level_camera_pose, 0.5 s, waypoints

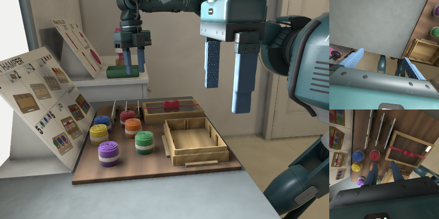R -99 163 827, 3 100 -4, 78 0 63, 36. L 83 103 355, 0 100 0, -13 0 99, 110. Base. Camera 357, -1 34 94, 100 3 0
R475541457503600496578500563036 L521526339500600500487500599110 B500500500

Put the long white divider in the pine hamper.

R451555465501600492599500511036
